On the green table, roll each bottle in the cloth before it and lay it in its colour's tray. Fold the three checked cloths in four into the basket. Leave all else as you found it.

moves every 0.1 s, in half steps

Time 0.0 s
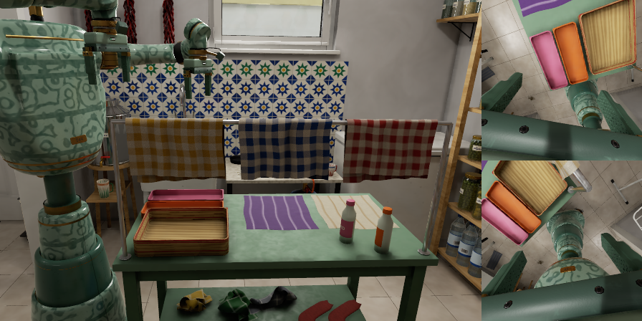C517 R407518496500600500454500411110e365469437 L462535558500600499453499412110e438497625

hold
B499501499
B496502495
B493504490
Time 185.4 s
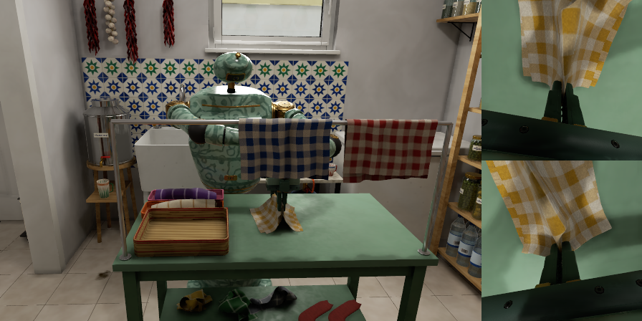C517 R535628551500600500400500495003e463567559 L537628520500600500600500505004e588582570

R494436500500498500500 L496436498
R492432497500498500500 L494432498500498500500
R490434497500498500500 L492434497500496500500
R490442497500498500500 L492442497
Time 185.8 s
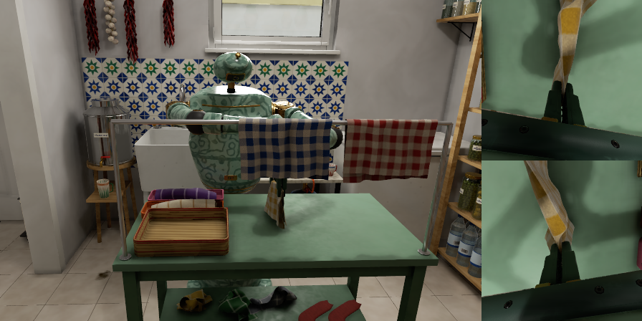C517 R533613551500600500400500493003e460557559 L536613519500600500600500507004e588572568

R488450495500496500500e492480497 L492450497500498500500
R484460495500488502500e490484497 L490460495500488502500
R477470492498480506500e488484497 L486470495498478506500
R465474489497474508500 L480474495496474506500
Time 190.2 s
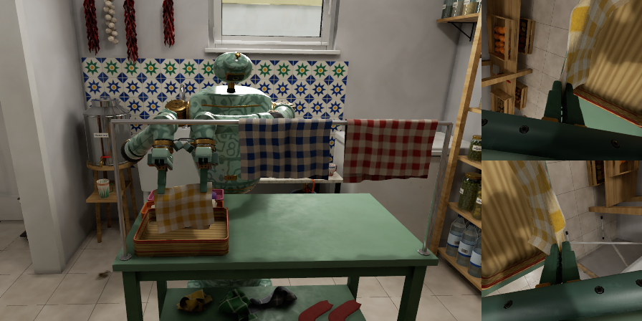C517 R442600489503587450505450414003e397588563 L472600490501587450495550587004e530558560

hold
hold
hold
hold
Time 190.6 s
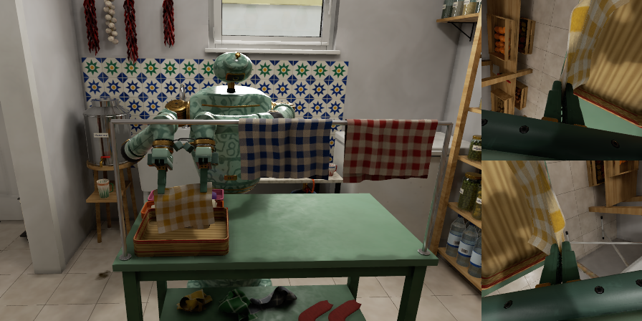C517 R442600489503587450505450414003e397588563 L472600490501587450495550587004e530558560

hold
hold
hold
hold
hold
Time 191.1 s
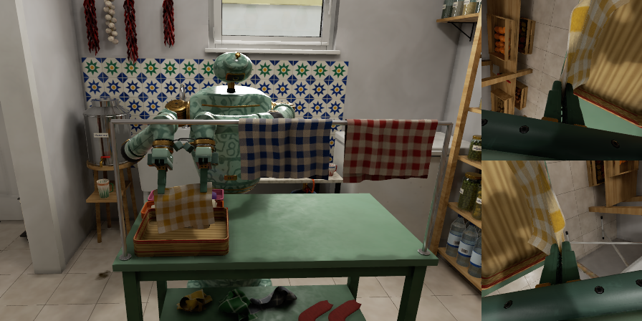C517 R442600489503587450505450414003e397588563 L472600490501587450495550587004e530558560

hold
hold
R496508500492502501500e499520508 L510508497492498495500
R494518500484502501500 L510518499484498495500
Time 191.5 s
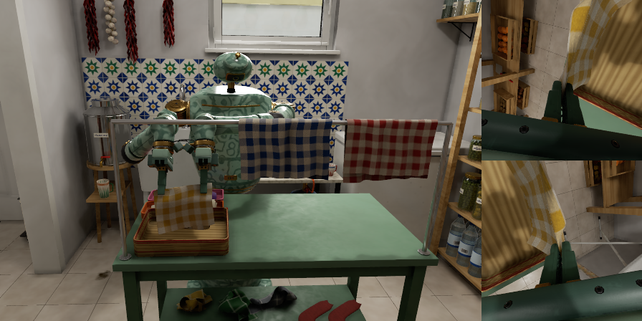C517 R442601489504585447504447416003e397590564 L472601490502585447495553584004e531558560

R494526500482500501500 L508526501482500497500
R494528502482500501500 L508530501482500497500
R494532502482502501500 L508532501482500497500
R494532502482502501500 L508532501482500497500
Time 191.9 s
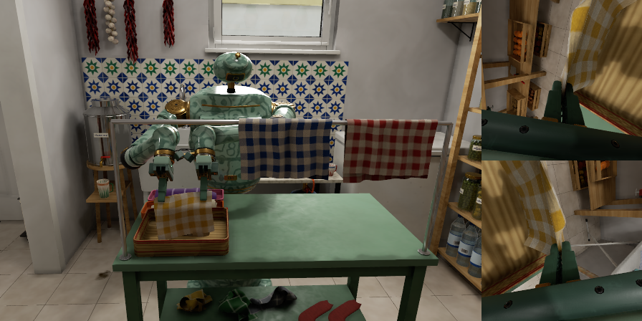C517 R441608489504577436505436423003e393598570 L471607491502577436496564577004e535562558

R494532502480502500500 L508532501482498497500
R494530502480502498500 L508530501480498496500
R494524502482502499500 L508524501480498496500
R494516500482502501500 L508516501482498497500
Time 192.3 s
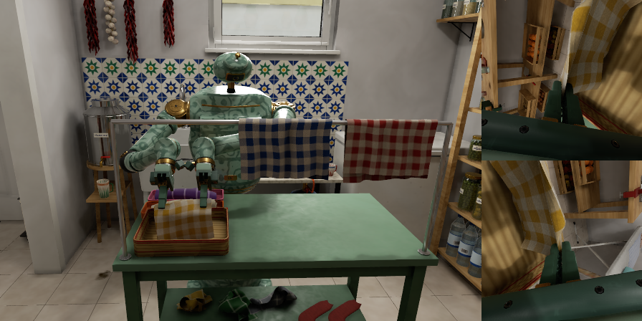C517 R441613489505567426504426433003e390604576 L471613491503567426496574567004e537567558

R496508500488502501500 L508508499
hold
hold
hold
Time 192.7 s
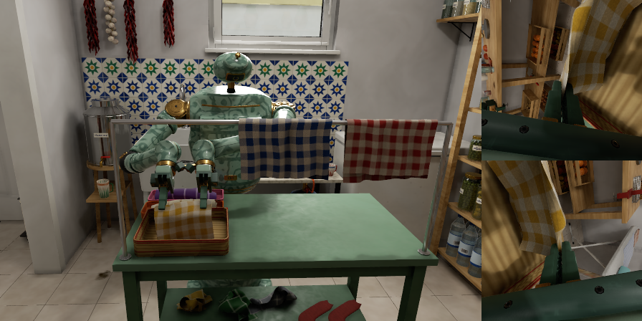C517 R441614489505564424504423436003e389605578 L471614491503565424496576565004e537568558

hold
hold
hold
hold
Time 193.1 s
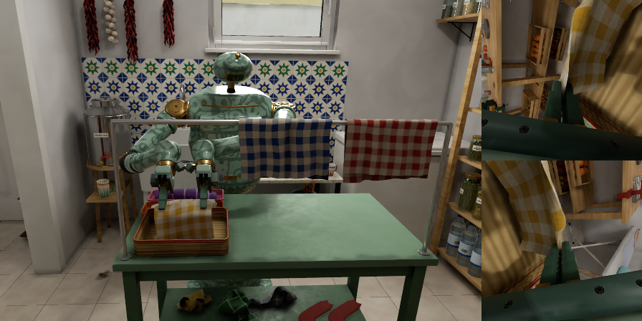C517 R441614489505564424504423436003e389605578 L471614491503565424496576565004e537568558

R494508496 L510508497
R495516492 L513516493
R495518490 L513518489
R495516492 L513516491498498496500
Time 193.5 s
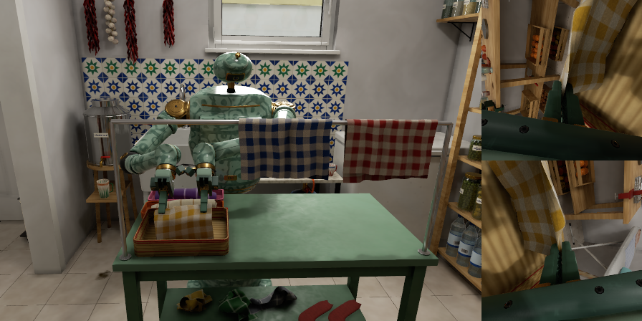C517 R441617488505564424504424436003e389606578 L472617489503565424496576565004e537569558

R494510502 L512510501e502498500
R493506514 L511506513
R492504525 L510504525
R491504533 L510504533
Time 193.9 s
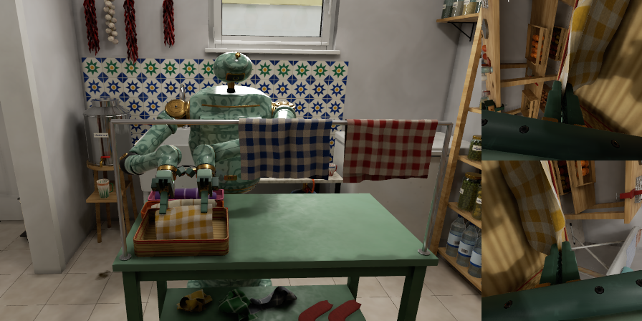C517 R441619492505564424504423436003e388607580 L471618493503564424497576564004e537569558

R491504535 L509504535
R491506535 L509506535
R491508533504504502500 L507508535504498498500
R491510533508504503500 L508510533508498499500
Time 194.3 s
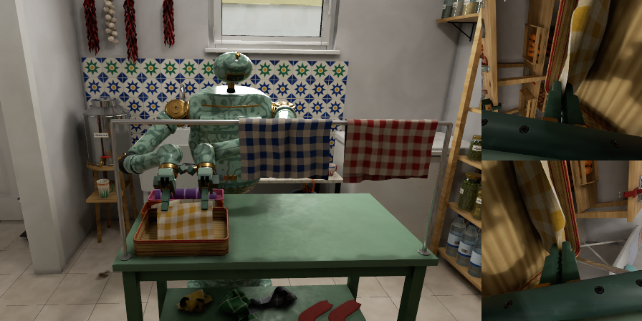C517 R441620500505566425504425434003e385608584 L471620501502566425496575566004e539570558

R492512531510502501500 L510514531508498497500
R492516529510502501500 L510518531508498497500
R492518529510504503500 L508518529510498497500
R492520525510504503500 L508520525510498497500
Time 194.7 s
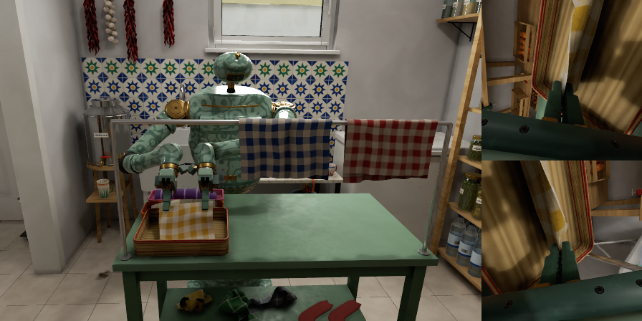C517 R440623506505571430504430429003e383609587 L471623508502571430496570571004e540571558

R492522523514502501500 L510522525514498497500
R492524523518502501500 L510524523518498497500
R492524521520504504500 L508524521520498498500
R493526519520504504500 L509526519520498498500
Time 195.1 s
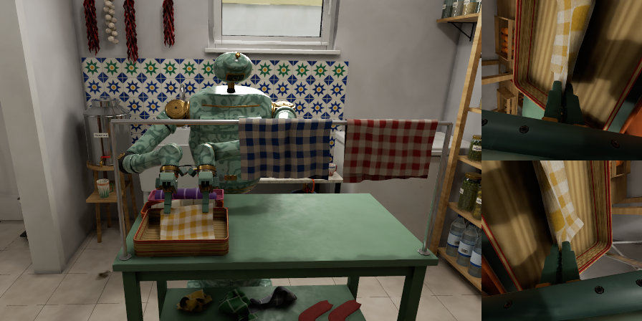C517 R440629511504580440504439421003e383609587 L470629513502580440496560580004e540573558

R493526516520502504500 L509526517520498500500
R493526514520502504500 L509526515520498500500
R493526512520504504500 L511526511520498498500
R493526508520504504500 L510526507520500498500
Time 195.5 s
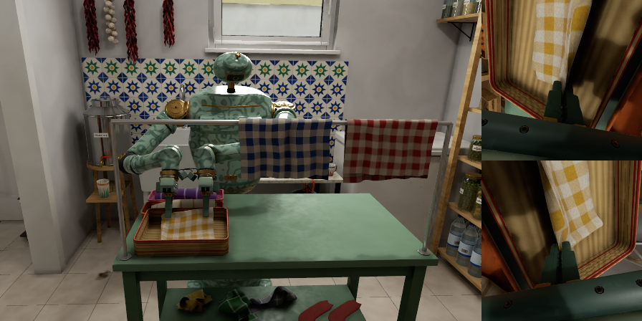C517 R440634514503588452505452413003e384609585 L470634516501588452495548588004e540575559

R492526505522502504500 L510526507520500498500
R492526505522502502500 L510526507520500498500
R494520506520502504500 L510522505520498498500
R494516506518502503500 L510516505520498498500
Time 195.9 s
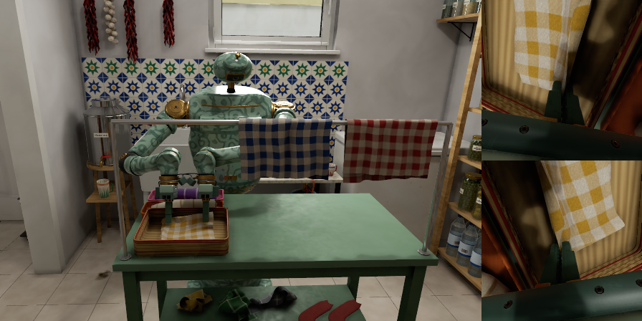C517 R440639516503594466506466406003e386608583 L470639517501594466495534594004e538578559

R494510504512502503500 L510510503
L510504501504500498500
hold
hold
hold
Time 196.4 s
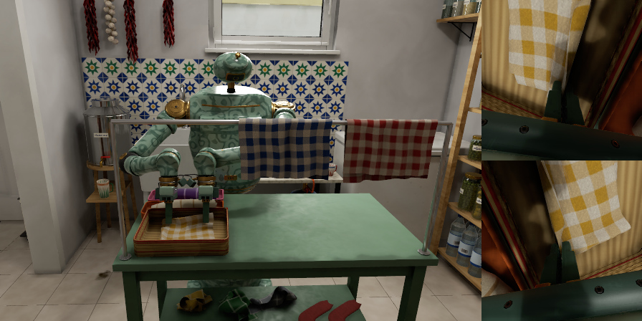C517 R440640516503595469506469405003e387607581 L470640518500595469495531595004e538579560

R492500503502504502500 L510500505502500496500
R493500510504504502500 L509500509504500496500
R493498512506502502500 L511498511504500496500
R493498510506502502510 L511498509504500496510
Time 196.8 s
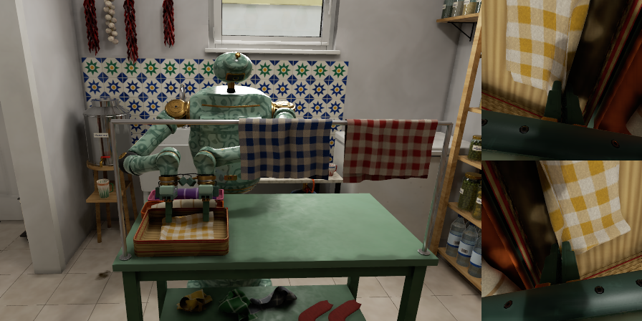C517 R440639518503596472505472404003e386607581 L470639520500596472495528596004e538579560

R494500506504502504506 L510498503504500496506
R494500502
R502498500 L502498502500500498500
L502498502500500498497
